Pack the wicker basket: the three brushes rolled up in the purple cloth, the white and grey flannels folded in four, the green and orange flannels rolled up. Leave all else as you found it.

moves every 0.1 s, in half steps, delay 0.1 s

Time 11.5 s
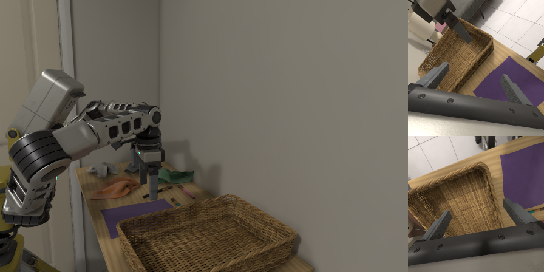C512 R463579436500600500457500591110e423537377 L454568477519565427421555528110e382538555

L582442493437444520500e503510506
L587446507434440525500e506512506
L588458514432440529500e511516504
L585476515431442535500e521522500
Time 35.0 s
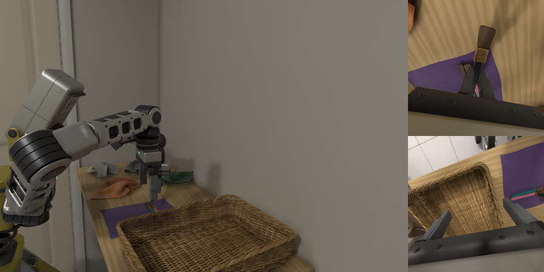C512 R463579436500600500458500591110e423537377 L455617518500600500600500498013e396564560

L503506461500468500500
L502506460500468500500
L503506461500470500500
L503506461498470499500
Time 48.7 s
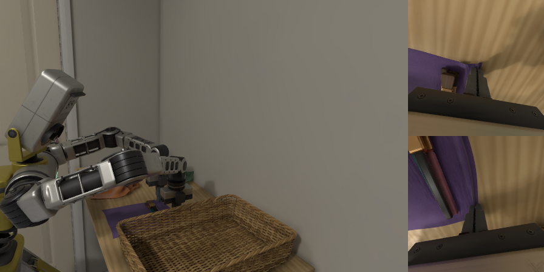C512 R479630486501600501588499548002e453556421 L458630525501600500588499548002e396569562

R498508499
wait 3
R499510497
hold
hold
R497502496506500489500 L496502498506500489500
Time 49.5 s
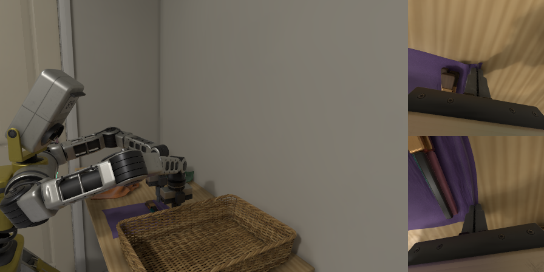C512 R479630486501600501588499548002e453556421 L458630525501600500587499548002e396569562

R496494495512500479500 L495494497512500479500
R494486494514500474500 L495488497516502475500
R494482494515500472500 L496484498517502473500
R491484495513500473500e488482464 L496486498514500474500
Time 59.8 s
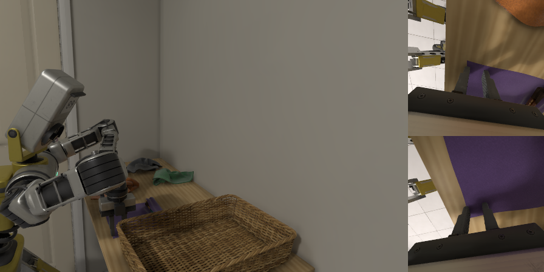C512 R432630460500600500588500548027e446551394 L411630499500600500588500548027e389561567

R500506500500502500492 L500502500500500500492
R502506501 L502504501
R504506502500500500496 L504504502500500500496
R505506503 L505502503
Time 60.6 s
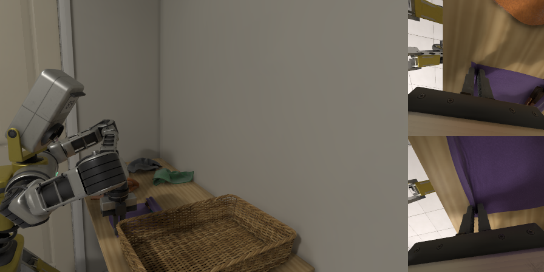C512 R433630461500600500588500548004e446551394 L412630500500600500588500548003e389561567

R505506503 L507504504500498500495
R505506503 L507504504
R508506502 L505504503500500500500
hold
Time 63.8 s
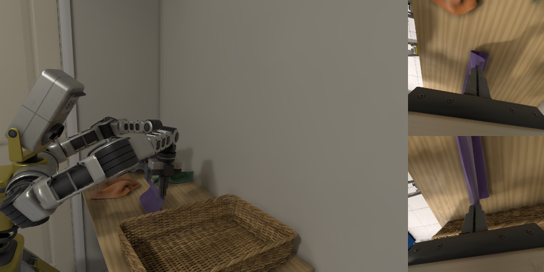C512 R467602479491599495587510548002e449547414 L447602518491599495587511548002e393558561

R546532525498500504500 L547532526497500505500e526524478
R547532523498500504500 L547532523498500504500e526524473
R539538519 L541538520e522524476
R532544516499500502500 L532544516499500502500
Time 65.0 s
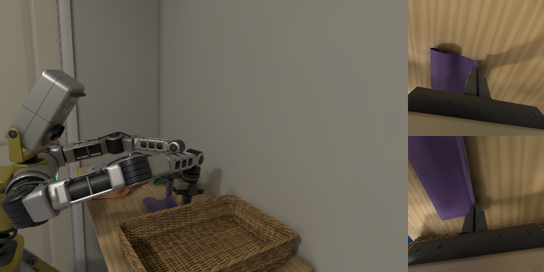C512 R486624489486599492586516548002e454563433 L466624528486599493587516547002e404573550

R509504505503500495500 L511504506503500495500
R519508511509500489500 L520508509506498489500
R524512511509500487500 L522512510508498486500
R522512510508500486510 L520510509508500486510
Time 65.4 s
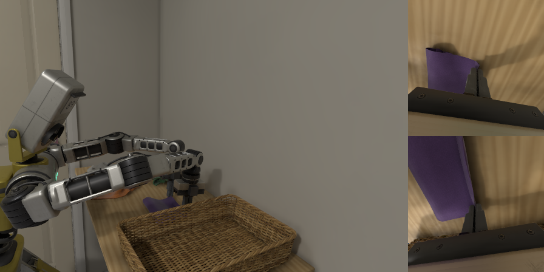C512 R488625490491599495587511548002e454563432 L468625529490599495587511548002e404573550

R513508505506500489500 L514506508506500489500
R505502503503500495500 L505504503
R502500501502500496500 L502502501502500496500
R500502500 L499502502
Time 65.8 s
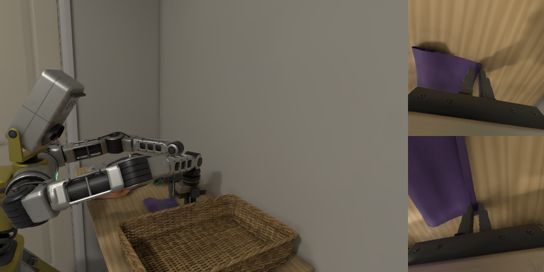C512 R491627491498600499588502548012e455563431 L471627531498600499587503548012e403573551

R500502500501500498500 L499502502501500498500
R502502501502502496500 L502502501502500496500
R509500505504502493500 L511500504504500493500e495490502
R518500508506500489500 L518498508506500489500
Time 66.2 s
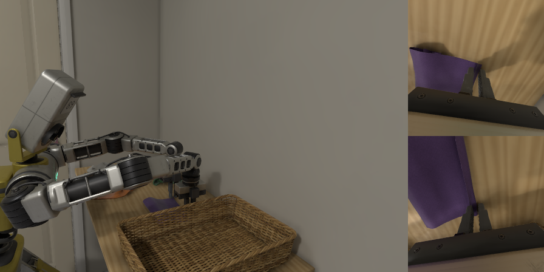C512 R491627492500600500588500548012e455563430 L471627531500600500588500548012e403573552

R522500510507498488500 L522500510507500488500
R521502512507500488500 L521502512507500488500
R521500512507500488500 L521500512505500487500
R521496512506500489500 L519496511504500489500
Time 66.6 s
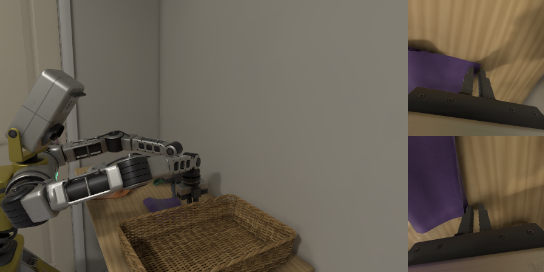C512 R496627494508600505587490548012e455563429 L476627533508600505587490548012e402571552

R513480505504500493500 L510482510504500493500
R504464502 L501464510
R500454500 L494454511
R500458500 L494458511
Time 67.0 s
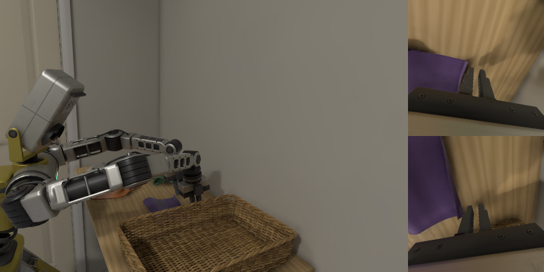C512 R498623495514599508587484548012e454561429 L478623535514599508586484548012e402570553

R500476500 L497476505
hold
L500500500
hold
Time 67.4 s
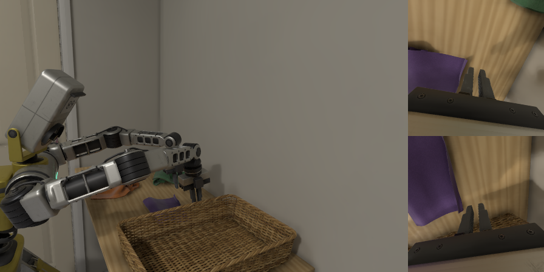C512 R498617495514599508587484548012e454559429 L477617537514599507586484548012e401567554

R496500498500500500495 L496502498499500502495
R478504490498500504500e497488489 L482504483497500505500
R461508481495500509500 L467508468496500507500e495492509
R451510477494500511500 L459508462495500509500e492490510
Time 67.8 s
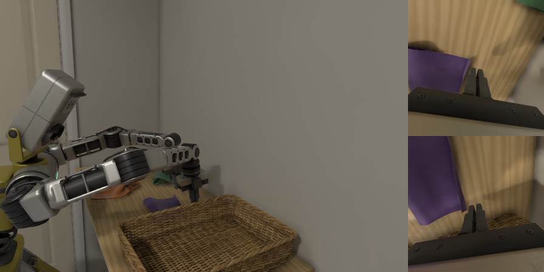C512 R495618494512599507587486548004e453558428 L475618534511599506587487548004e400567554

R451512477494500511500 L459512462494500511500
R458526481495502509500 L465526472495500509500
R469538485497502505500 L471538482497500505500
R486540492 L485540494
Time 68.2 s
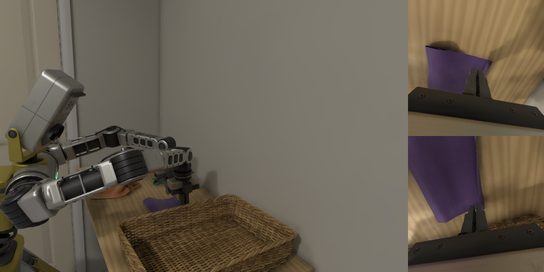C512 R486622489505600503588494547004e453556423 L467622527505600503587494548004e399567557

R500534500 L500534500
R512524507 L512522507
R521512512502498496500 L520512509502502496500
R525504514503498495500 L525504512503500495500
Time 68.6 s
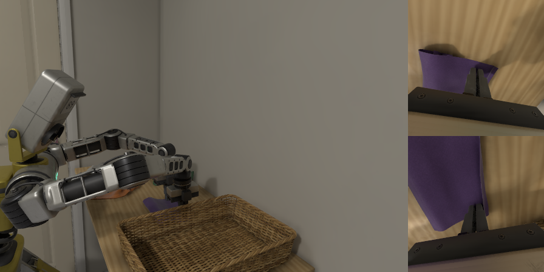C512 R486629489505600503588494547004e454559423 L467629528505600503587494548004e399570558

R523500513503500495500 L525500514503500495500
R525498512503500495500 L525500514503500495500
R525498512503500495500 L524500511503500495500
R525500512503500495500 L525500512503500495500
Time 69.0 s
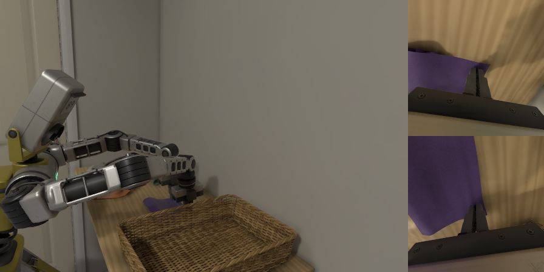C512 R492629492509599505587490548004e455561426 L473629530509599505587490548004e401571555

R524502511503500495500 L525500512503500495500
R525500512503500495500 L524500511503500495500
R523496513503500495500 L523498513503500495500
R517484511 L518484510e505490487
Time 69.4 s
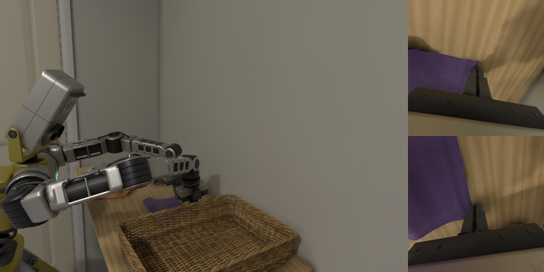C512 R497629495513599507587486547004e455563428 L478629533513599507587486548004e402573553

R509470505 L511468504e504480484
R500450500 L502450501
R495442497 L493444496
R495460497 L493460496
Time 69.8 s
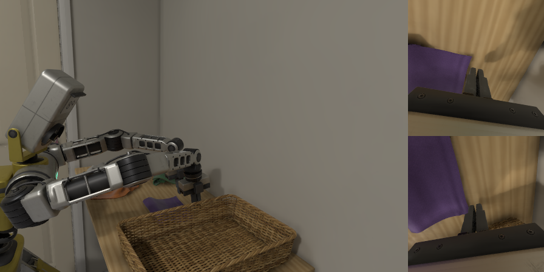C512 R498621496513599508587485547004e454561430 L480621534513599508587485548004e403569550

L498486499
R500500500
hold
R501494498500500500540 L494498494500500500540
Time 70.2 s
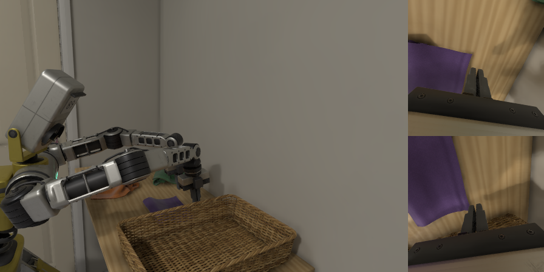C512 R498617495513599508587485547004e453559429 L479617534513599507587485548004e403567550

R508472493500500500540 L472492480498500504540
R513444489500500500540 L448482467496500507540
R514432487501500498540 L435476460494500511539
R517432486501500498536 L437478456494500511500e481474517
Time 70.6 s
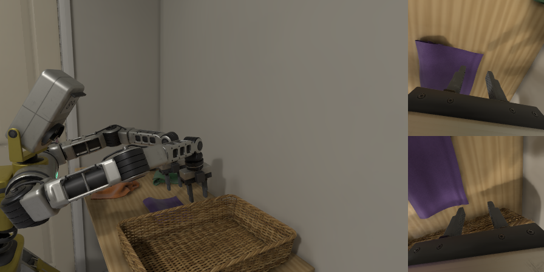C512 R500609494514599508587484547064e453557429 L471615528510599506587488548058e400565553

R513442489 L452492446495500509500
R507450492 L468506439496500507500
R504456493 L476512436496500507500
R504456493 L478512436497500505500
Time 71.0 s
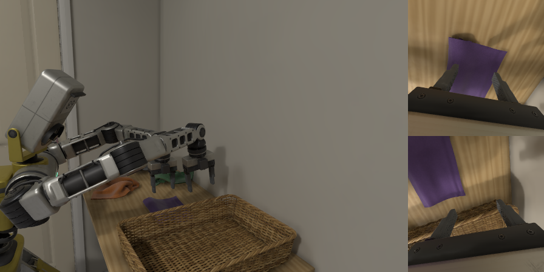C512 R502597491514599508587484547085e451553430 L462614516504600502588495548072e398562555

R501454494 L477512435497500505500
R501458494 L478514440497500505500
R502474496 L487524461
L496536482499500502500
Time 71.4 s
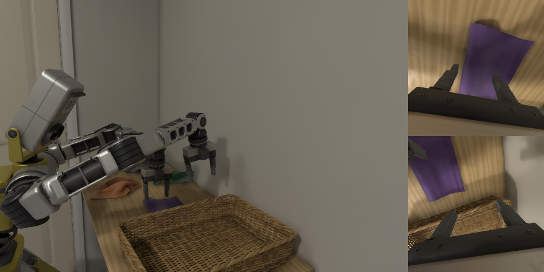C512 R503588490514599508587484547085e449550432 L457617503501600501588499548072e401563550

L499540493
L498538495e504514500
L499530497e502508501
L500522500e502506501
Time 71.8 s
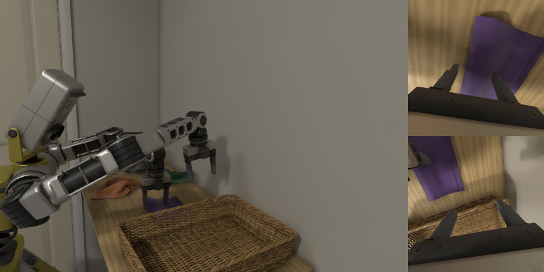C512 R503587490514599508587484547085e449550433 L457625501500600500588500548072e403566549

L500518500
L500516500
hold
hold
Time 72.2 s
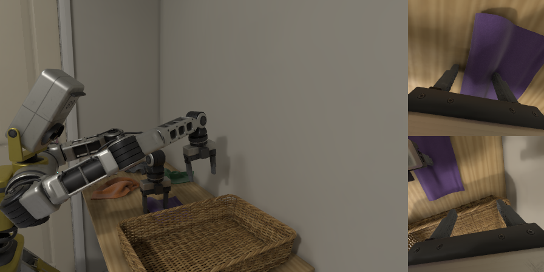C512 R503587490514599508587484547085e449550433 L457629501500600500588500548072e403568549

hold
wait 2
L500498500500500500496
hold
L500500500500500500496
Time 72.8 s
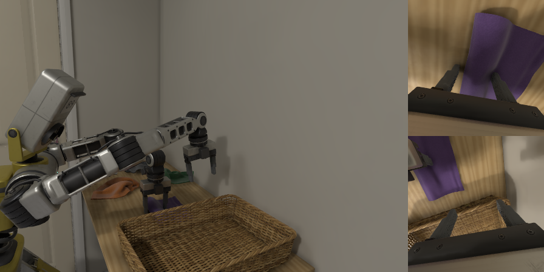C512 R503587490514599508587484547085e449550433 L457629501500600500588500548068e403568549

hold
L500500500500500500496
hold
L500500500500500500496
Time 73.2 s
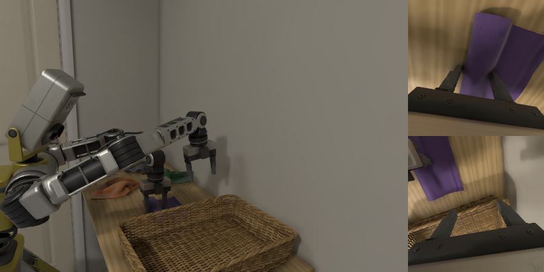C512 R503587490514599508587484547085e449550433 L457629501500600500588500548060e403568549

hold
L500500500500500500496
hold
L500500500500500500496
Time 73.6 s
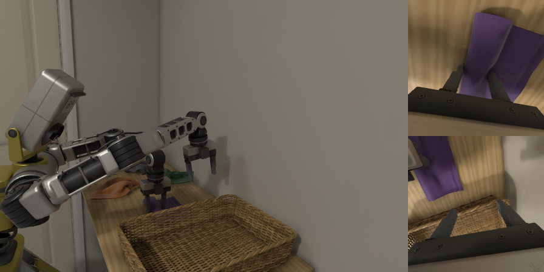C512 R503587490514599508587484547085e449550433 L457629501500600500588500548052e403568549

hold
L500500500500500500496
hold
hold
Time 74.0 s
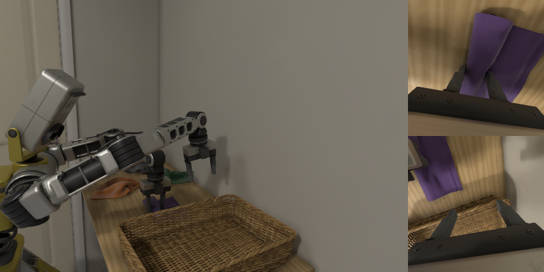C512 R503587490514599508587484547085e449550433 L457629501500600500588500548044e403568549

hold
L500500500500500500496
hold
L500500500500500500496
hold
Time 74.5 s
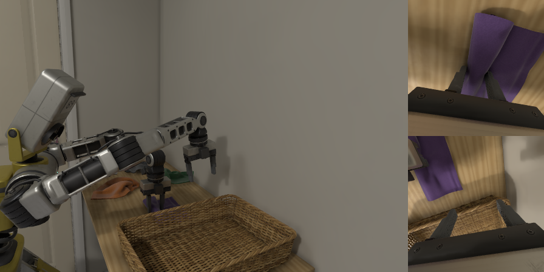C512 R503587490514599508587484547085e449550433 L457629501500600500588500548037e403568549

L500500500500500500497
hold
L500500500500500500496
hold
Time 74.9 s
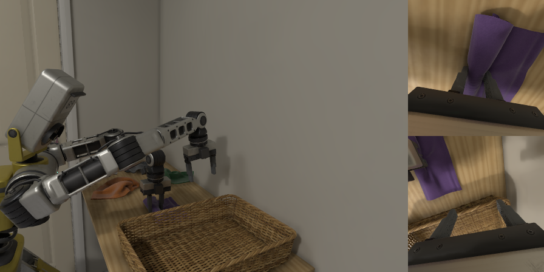C512 R503587490514599508587484547085e449550433 L457628501500600500588500548033e403568549

L500506500500500500496
hold
L500506500499500502496
hold
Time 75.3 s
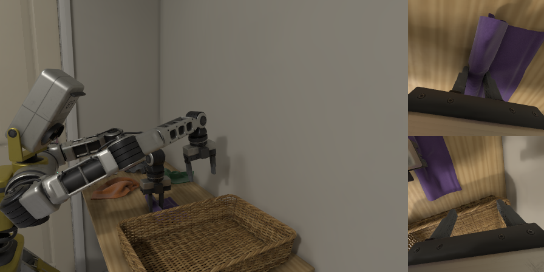C512 R503587490514599508587484547085e449550433 L457628501501600500588499548031e403568549

hold
L497510501499500502496
hold
L499510502501500503506
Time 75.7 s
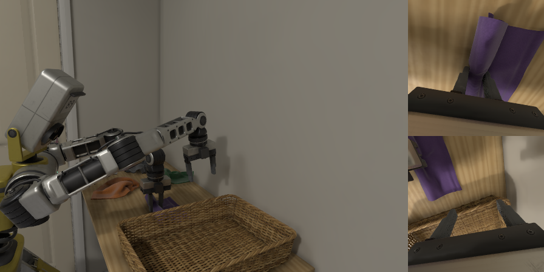C512 R503587490514599508587484547085e449550433 L457628501501600500588499548029e403568549

hold
hold
hold
hold
L500506500
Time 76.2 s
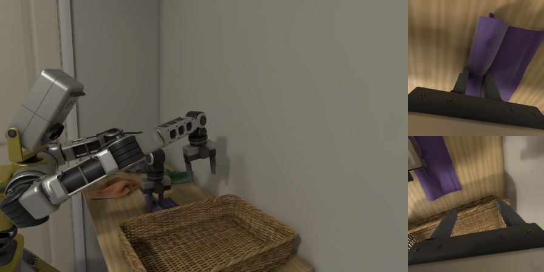C512 R503587490514599508587484547085e449550433 L457628501500600500588500548029e403568549

L500502500
L500500500499500502506
L499494502500500500500
L501484503503500495506
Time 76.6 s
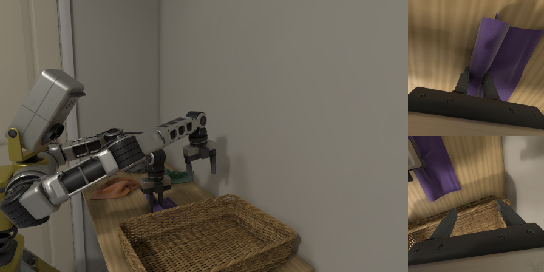C512 R503587490514599508587484547085e449550433 L457627501500600500588500548025e403568549

L504472502507500488506
L504468500509500484506
L504468500510500482500
L507470504512500479500
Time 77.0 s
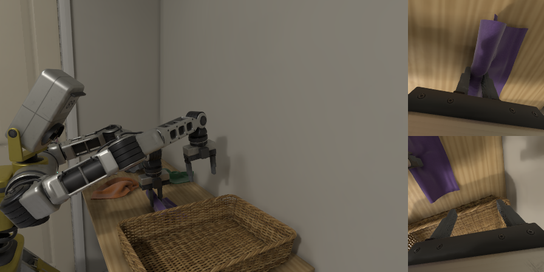C512 R503587490514599508587484547085e449550433 L458621502509599505587490548023e402564549

L511472506514500475500e485462498
L511474506514500474500e485464498
L511474504514500474500e488470498
L511474506514500474500
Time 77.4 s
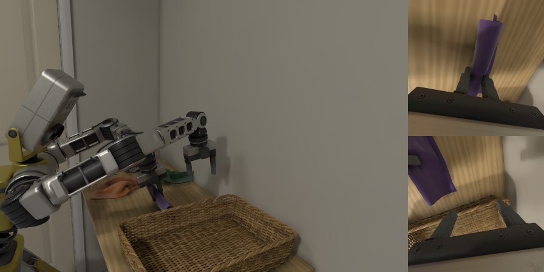C512 R503587490514599508587484547085e449550433 L460615503527595515583469545023e399557549

L509476505514500475500
L507484504507500483500
hold
L500500500500500500500
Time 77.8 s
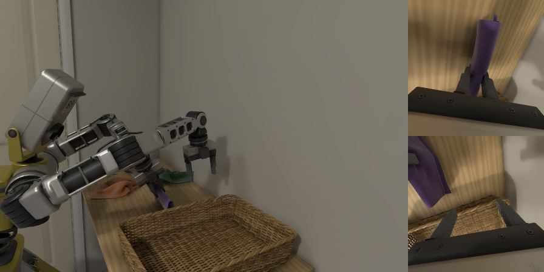C512 R503587490514599508587484547085e449550433 L462611504541588522578453542023e397552549

hold
hold
hold
R500494500499500502500 L509494505507500488500
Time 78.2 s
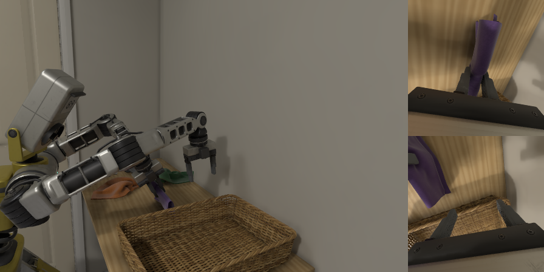C512 R503587490514599508587484547085e449550433 L461611503541589522578454542023e397552549

R500490500497500505500 L516488509513500477500
R500490500495500504500 L515486510515500472500
R502490501496500503500 L515486510515500472500
R503488499498500504500 L518486510515500472500
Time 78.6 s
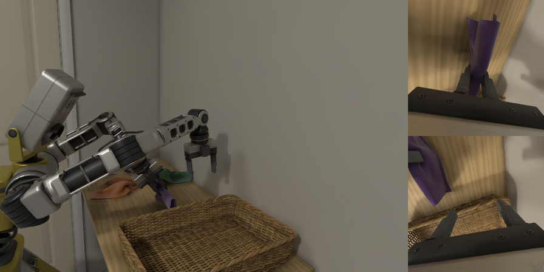C512 R503585490512599506587487548085e448550436 L464609505555578530569438537023e396550548

R501488498497500505500 L518486510515500472500e495484484
R500490500497500505500 L516486509515500472500e496484482
R498490504497500505500 L516486509514500474500e500490484
R490494506498500504500 L515488510514500474506e504494484
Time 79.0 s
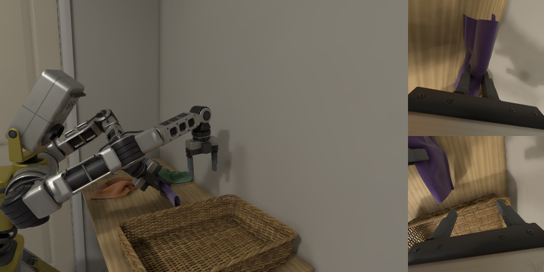C512 R503583490508600504587491548085e446552443 L468606507569561538554421529023e396547545

R478500511498500504500 L511492509514500474500
R474498511497500505500 L512492507515500472500
R474498513497500505500 L512492507515500472500
R474500513497500505500 L513492509514500474500
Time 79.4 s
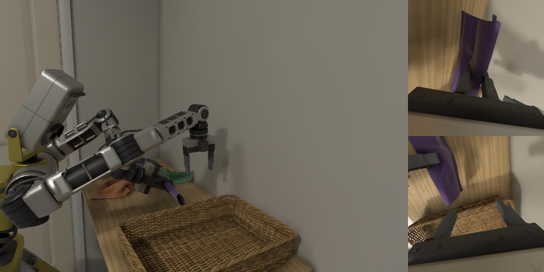C512 R499582492504600502588495548085e445551445 L471604509580541544536409519022e397546541

R475500512497500505500 L512492507514500474500
R474500513497500505500 L512492507514500474500
R474500513497500505500 L510494508514500475500e513510473
R484500507 L506496506509500484500e506504481
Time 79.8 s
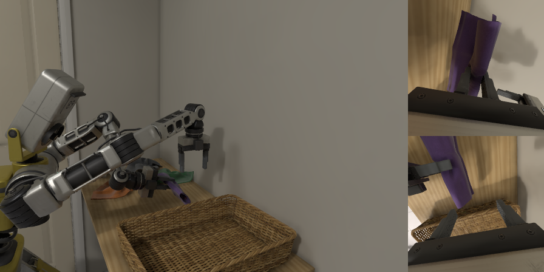C512 R493582495501600500588500548085e445551446 L474602511586519547517402509022e399548537

L502496501
hold
hold
hold
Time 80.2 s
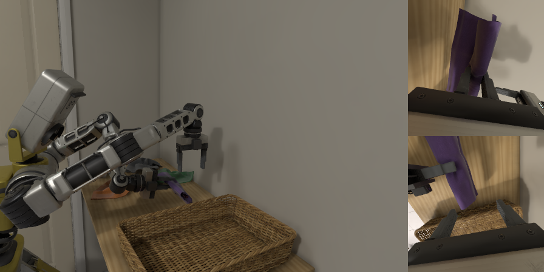C512 R492582496500600500588500548085e444551447 L474602511587514548513401506022e400548534

hold
hold
hold
hold
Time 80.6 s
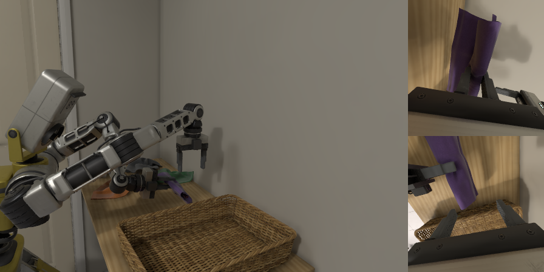C512 R492582496500600500588500548085e444551447 L474602511587514548513401506022e400548534

hold
R479520509500500500497
R456538517e510482448
R446544516
R448544515
